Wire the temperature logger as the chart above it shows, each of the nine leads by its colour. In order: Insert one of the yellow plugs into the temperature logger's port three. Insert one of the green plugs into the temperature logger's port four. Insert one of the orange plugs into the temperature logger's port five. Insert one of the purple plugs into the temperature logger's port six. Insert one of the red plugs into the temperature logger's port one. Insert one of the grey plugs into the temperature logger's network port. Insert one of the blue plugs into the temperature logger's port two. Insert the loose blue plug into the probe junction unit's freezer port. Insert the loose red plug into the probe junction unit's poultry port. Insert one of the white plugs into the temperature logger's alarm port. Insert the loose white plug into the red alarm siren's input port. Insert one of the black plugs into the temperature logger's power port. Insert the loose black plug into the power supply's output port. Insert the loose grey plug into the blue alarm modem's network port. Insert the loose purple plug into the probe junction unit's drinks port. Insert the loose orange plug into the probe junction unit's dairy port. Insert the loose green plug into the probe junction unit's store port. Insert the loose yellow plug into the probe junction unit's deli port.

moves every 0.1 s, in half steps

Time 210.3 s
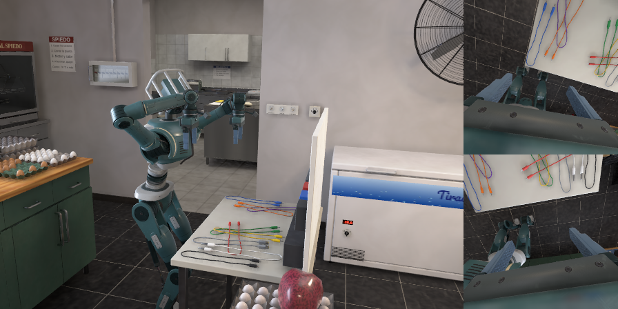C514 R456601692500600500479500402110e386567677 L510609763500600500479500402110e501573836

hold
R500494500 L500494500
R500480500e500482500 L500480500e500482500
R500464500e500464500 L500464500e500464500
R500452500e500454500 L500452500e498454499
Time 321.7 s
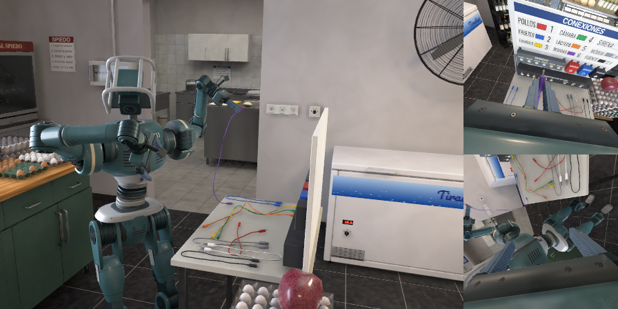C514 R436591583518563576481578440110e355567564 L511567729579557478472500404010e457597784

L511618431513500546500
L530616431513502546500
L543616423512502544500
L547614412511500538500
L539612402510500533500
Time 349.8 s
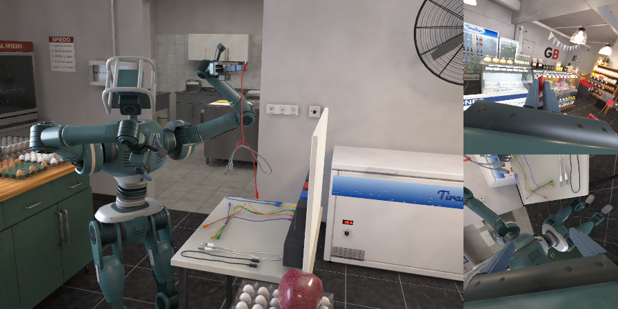C514 R436591583518563576481578440110e355567564 L511511629569492428428500431011e517565704

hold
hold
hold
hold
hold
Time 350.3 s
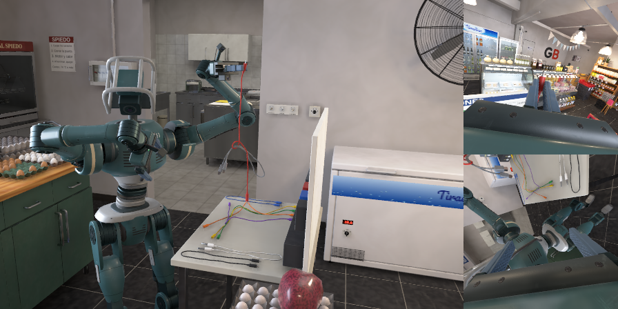C514 R436591583518563576481578440110e355567564 L511511629569492428428500431011e517565704

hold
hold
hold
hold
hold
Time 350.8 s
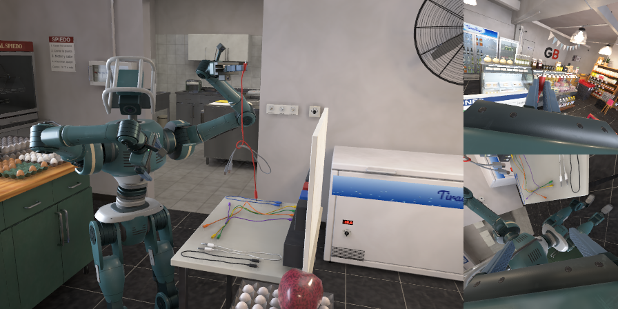C514 R436591583518563576481578440110e355567564 L511511629569492428428500431011e517565704

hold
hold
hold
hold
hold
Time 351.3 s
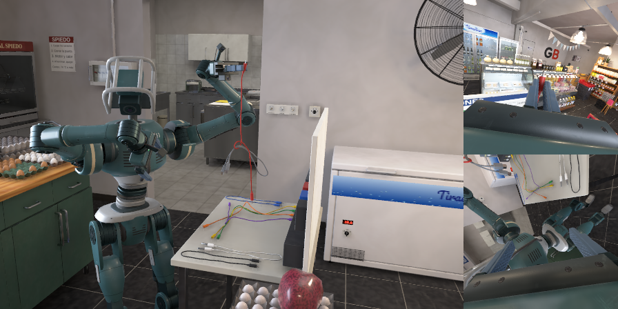C514 R436591583518563576481578440110e355567564 L511511629569492428428500431011e517565704

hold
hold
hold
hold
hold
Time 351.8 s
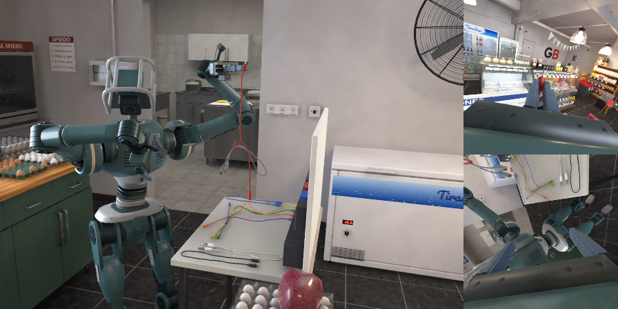C514 R436591583518563576481578440110e355567564 L511511629569492428428500431011e517565704

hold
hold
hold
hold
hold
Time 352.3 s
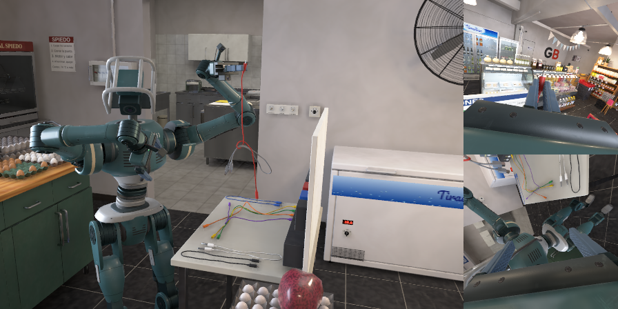C514 R436591583518563576481578440110e355567564 L511511629569492428428500431011e517565704

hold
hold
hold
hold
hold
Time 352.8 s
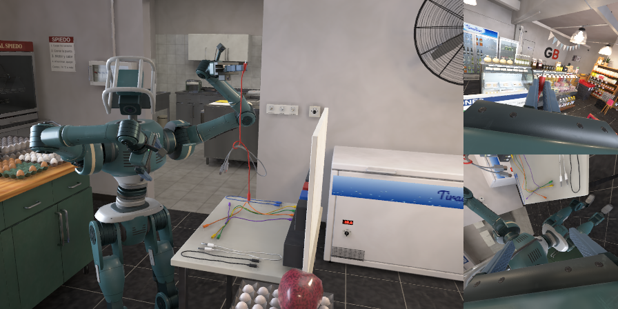C514 R436591583518563576481578440110e355567564 L511511629569492428428500431011e517565704

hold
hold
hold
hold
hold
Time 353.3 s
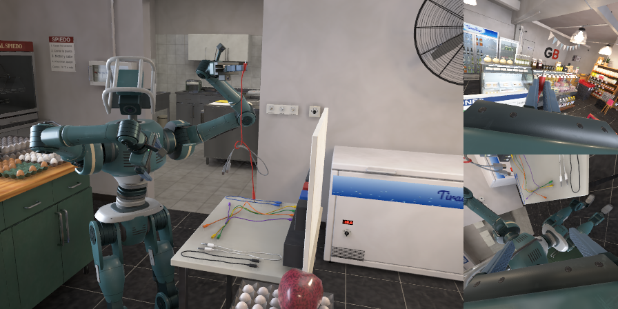C514 R436591583518563576481578440110e355567564 L511511629569492428428500431011e517565704

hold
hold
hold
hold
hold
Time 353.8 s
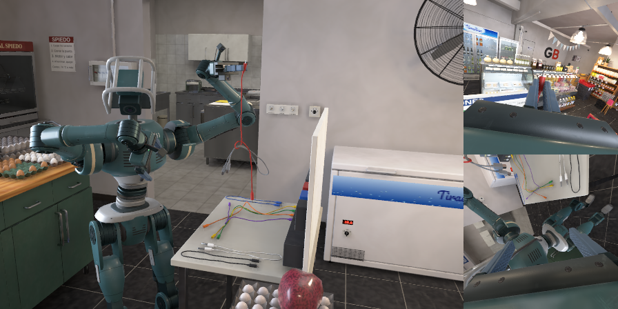C514 R436591583518563576481578440110e355567564 L511511629569492428428500431011e517565704

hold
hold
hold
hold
L506520506505500503500e502502516
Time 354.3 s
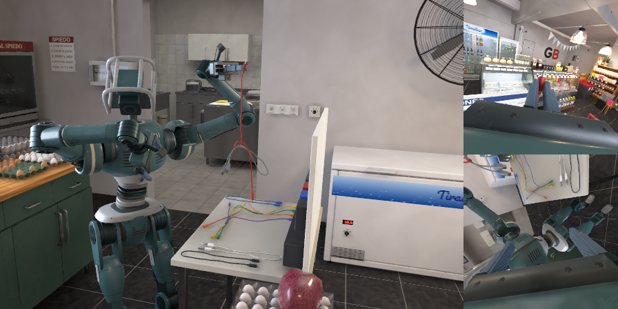C514 R436591583518563576481578440110e355567564 L511511629569493428428500431011e517565704

L515542514512500510500
L522564521520500517500
L528576523524500522500
L529582521528500527500
L528584520528500530500
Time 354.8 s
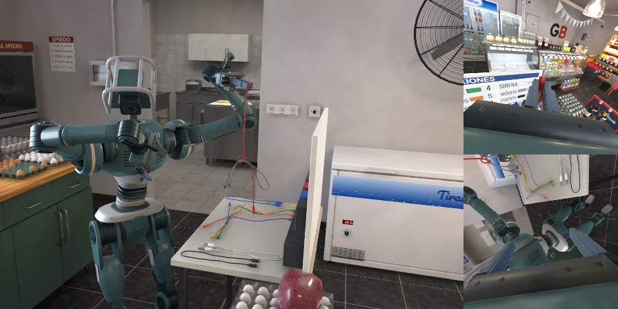C514 R436591583518563576481578440110e355567564 L518530634568520429428500431011e519571710

L524588518530500531500
L522590514533500531500e504516517
L520592510533500531500e501512520
L516594508533500531500e500508519
L514594504531500529500e501510513
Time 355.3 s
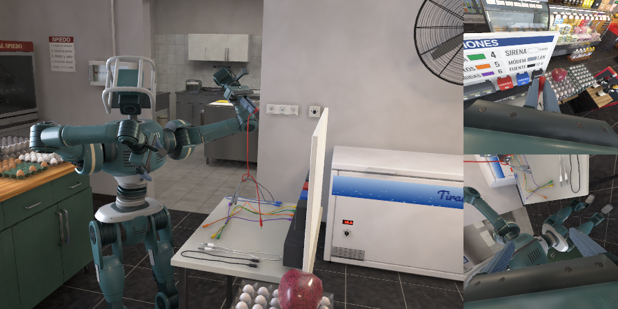C514 R436591583518563576481578440110e355567564 L523554637557557441428500431011e520575716

L511594502531500529500e501508510
L508594503529498528500e501510510
L505590503526498526500e503516507
L503588502523500524500e505522503
L503588502522500521500e505524503
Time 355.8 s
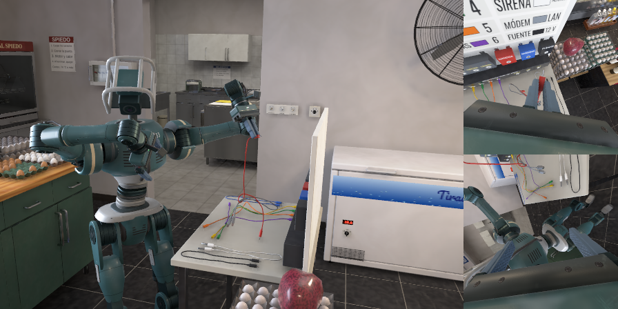C514 R436591583518563576481578440110e355567564 L525579637540581458428500431011e520579718

L505586503519500519500e504524505
L502586504517500518500
L503584509515500514500
L505582515513500513500
L505576525511500512500
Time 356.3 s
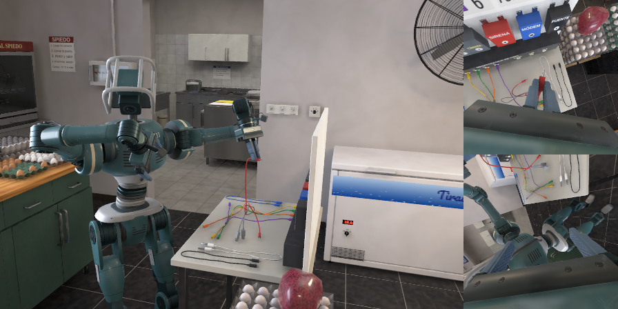C514 R436591583518563576481578440110e355567564 L526600639529591470428500430011e521586721

L507572533509500508500
L510568544506498506500
L511562553505494503500
L514558556503492502500
L514556559502492501500
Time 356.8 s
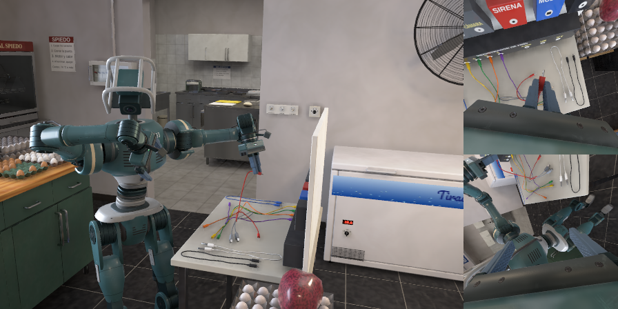C514 R436591583518563576481578440110e355567564 L529619652525594476431500427011e518593735

L518556564502490501500
L521556568500488500500
L521554571500488500500
L525554576500486500500
L528554578500486500500
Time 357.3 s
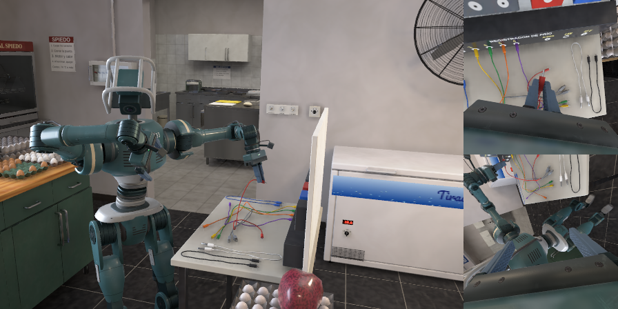C514 R436591583518563576481578440110e355567564 L536634671528594479440500420011e507594754

L531552582500484500500
L535550587500484500500
L536546588500482500500
L540546590500482500500e451498542
L542546594500482500500e453498536
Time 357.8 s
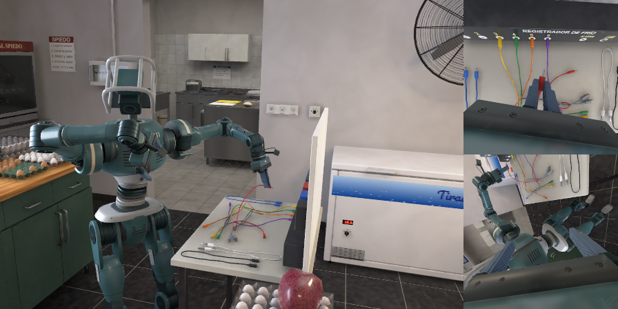C514 R436591583518563576481578440110e355567564 L546647695531594484453500412011e493592768

L543546596500482500500
L543546596500482500500
L547546597500484500500
L548548595500486500500
L554550594500486500500e496504502
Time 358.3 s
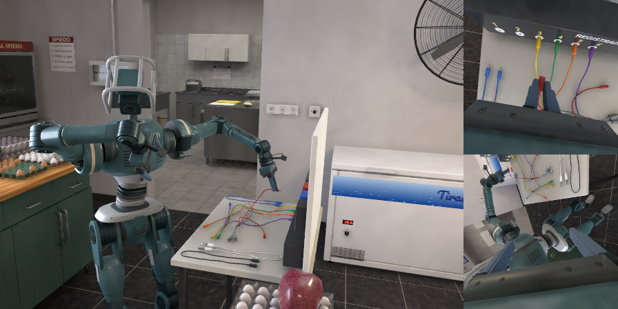C514 R436591583518563576481578440110e355567564 L558660720532594488467499406011e485590774

L558550587501488498500e507512497
L562550581501492498500
L563552576
L568552565500498500500
L571548553
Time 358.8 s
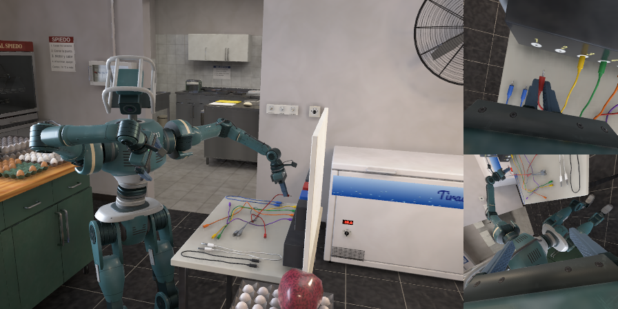C514 R436591583518563576481578440110e355567564 L576674740533594490472499404011e490593770

L564536527
L549524505
L527512496
L509504497
L501500498
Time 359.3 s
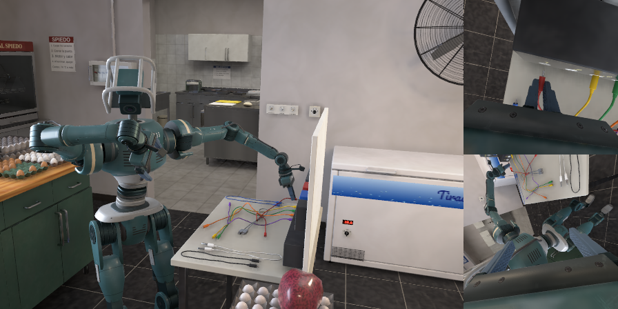C514 R436591583518563576481578440110e355567564 L585679742533594490472500404011e499596763

hold
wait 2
L500500500
L506500499
L510500499
L513500499
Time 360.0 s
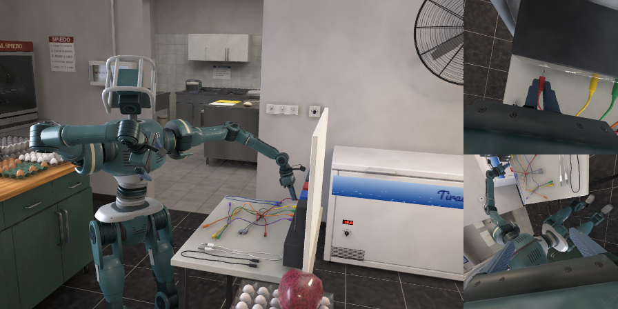C514 R436591583518563576481578440110e355567564 L586679741533594490472500404011e500596762

L513500499501498498500
L512500496
L511500498
L512500496
L512498496499502497500
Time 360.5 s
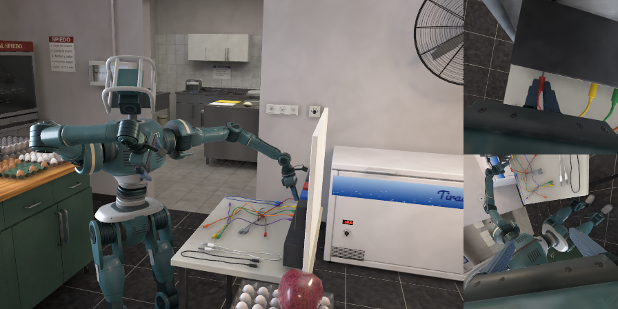C514 R436591583518563576481578440110e355567564 L589679741533594491473501404011e502596760

L515498495
L516498494498500496500
L518498495497500493500
L520498494
L522498492497500493500
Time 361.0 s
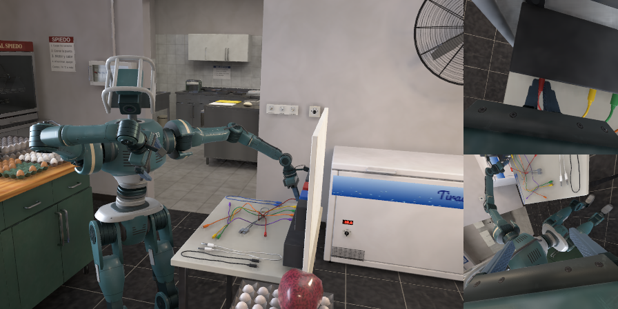C514 R435591583518563576481578440110e355567564 L590679740535593490472500404011e504597758

L522498492498498492500
L524498492
L520498494499500494500
L515498495499500497500
L509498497
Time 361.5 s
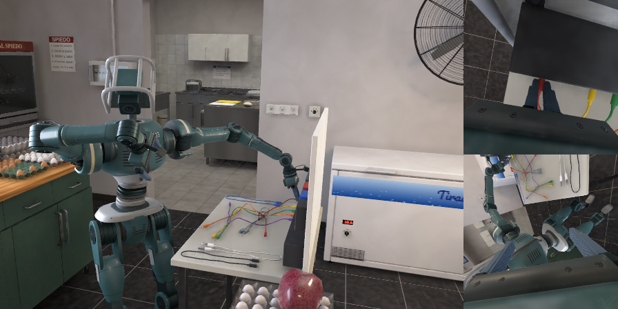C514 R435591583518563576481578440110e355567564 L590679740534593490472500404011e504597758

L504498498500500500500
L501498498
L501498498
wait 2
L501498498500500500512
hold
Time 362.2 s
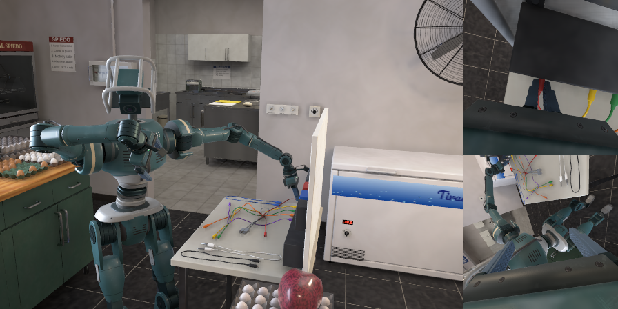C514 R436591583518563576481578440110e355567564 L591679740534594490472500404013e504597758

hold
hold
hold
hold
L489484495
L474466488500504500500
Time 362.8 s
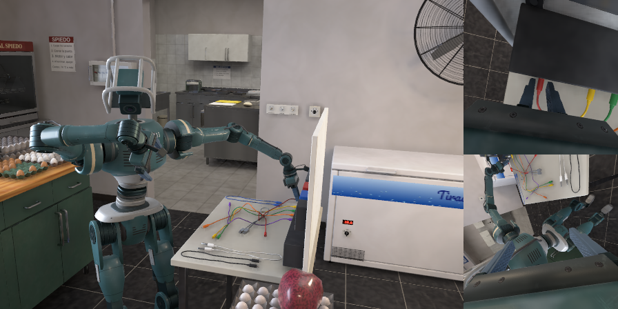C514 R436591583518563576481578440110e355567564 L590677740534594490472500404023e503596759

L449458465500518500500
L427466439500536500503e452496545
L415478417499554502500e456500538
L414490409499564502500e470502524
L418498409499568502500
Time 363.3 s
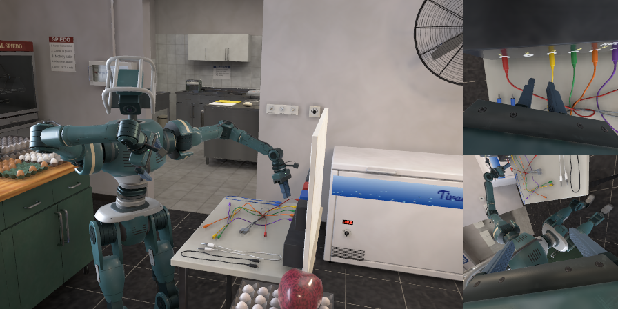C514 R436591583518563576481578440110e355567564 L574670726530594481445500417026e492595769

L424502415499570502500
L425502416499572502500
L426502419499570502500
L429504421499570502500
L429506421499570502500
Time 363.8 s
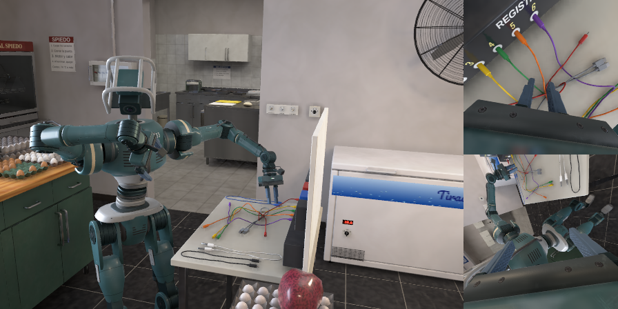C514 R436591583518563576481578440110e355567564 L552670702510594467404501472026e493595768

L427506417499570502500
L425508416500568500500
L421510411500566500500
L420514410499564502500
L425532416499552502500
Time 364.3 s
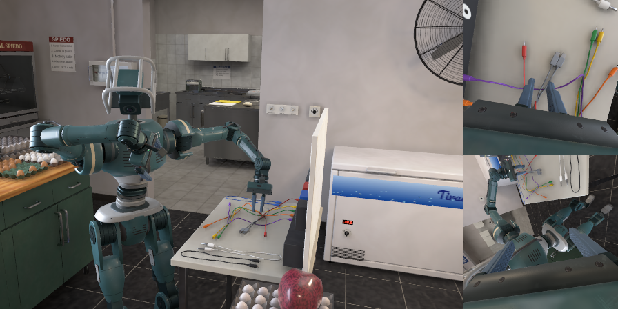C514 R436591583518563576481578440110e355567564 L531673679488594467406500534026e503596759

L436548430500536500500
L457552456500520500500
L480546480
L496528495500500500500
L501512498
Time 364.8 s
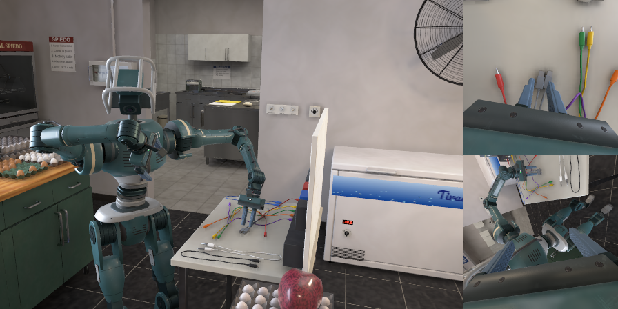C514 R436591583518563576481578440110e355567564 L521684668483594470414500550026e510599749

hold
hold
hold
L501500503500500500489
L506500506500498500500
L506500509
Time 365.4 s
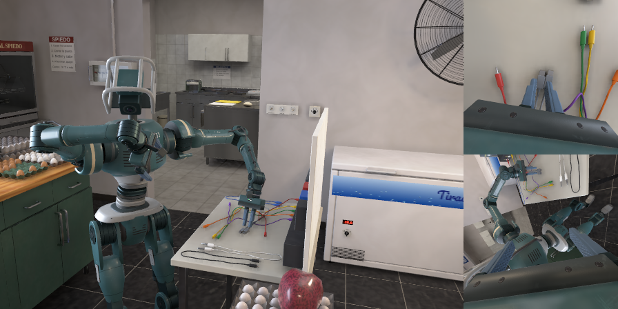C514 R436591583518563576481578440110e355567564 L521685669483594470413500550015e510599749

L508500510
L508500510500498500500
L508500510
L506500509
L507500507500498500500
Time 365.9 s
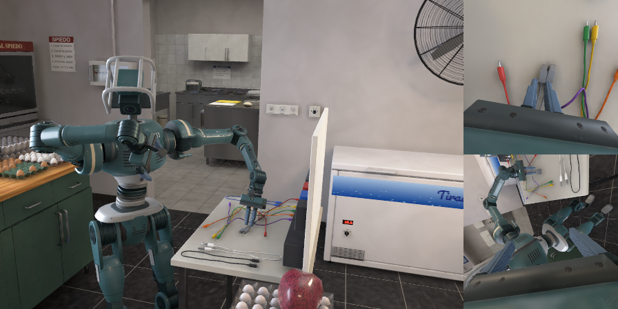C514 R436591583518563576481578440110e355567564 L523685671483594470413500548015e509599751

L509500508
L507502507
L502506504
L499510502
L500512500
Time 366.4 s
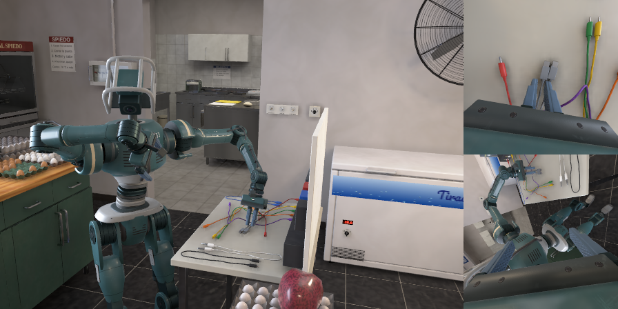C514 R436591583518563576481578440110e355567564 L525686673484594469412500548015e509599751

L500512500
L500512500
L500512500
L500512500
L500512500
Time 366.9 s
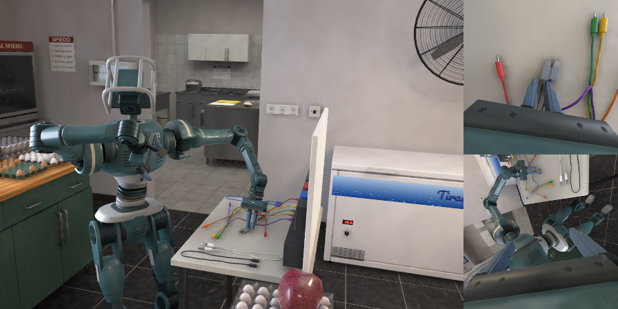C514 R436591583518563576481578440110e355567564 L525689673484594470412500548015e510599750

L500512500
L500512500
L500500500
hold
hold
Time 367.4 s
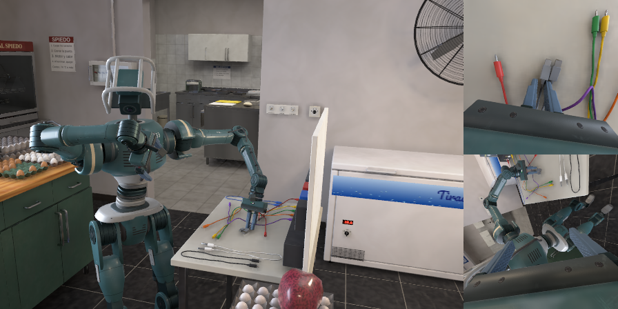C514 R436591583518563576481578440110e355567564 L525690673483594470412500548015e510599750

L500500500
hold
hold
L496498502500500500508
L490498505
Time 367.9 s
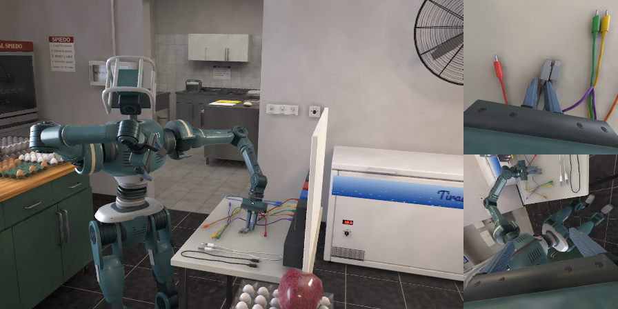C514 R436591583518563576481578440110e355567564 L524690673483594470412500548015e510599750

L488498507
L490500505
L493502503
L497504501
L506504499
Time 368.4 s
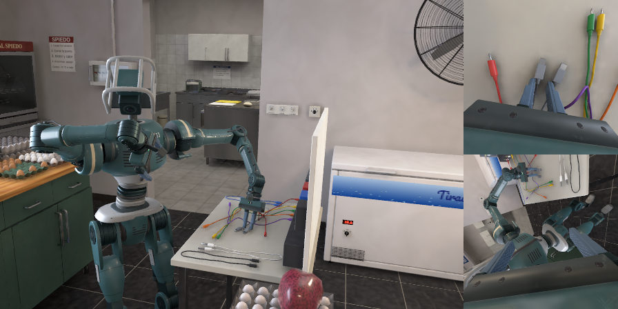C514 R436591583518563576481578440110e355567564 L522690674484594470412500548023e509599751

L509502494
L503502488
L495500482
L491500480
L490502482
